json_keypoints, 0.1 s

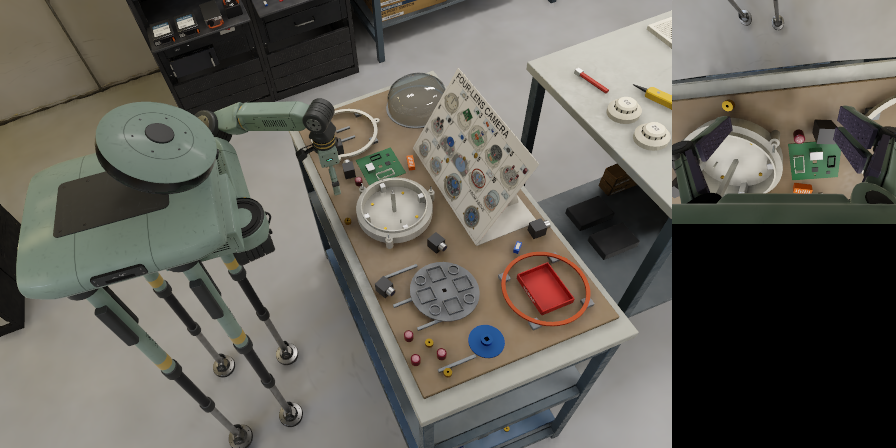R 495 165 110, 0 0 -100, 0 100 0, 120. Base. Camera 424 -912 1312, 3 60 -80, 96 -23 -14
{"arm": {"points": [494.7, 165.6, 230.3, 494.8, 95.5, 110.3, 494.8, 235.4, 110.2]}, "base": [0.0, 0.0, 0.000]}

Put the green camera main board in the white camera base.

{"arm": {"points": [495.1, 165.2, 230.0, 495.1, 95.1, 110.1, 495.2, 235.1, 110.0]}, "base": [26.4, -34.3, 0.027]}
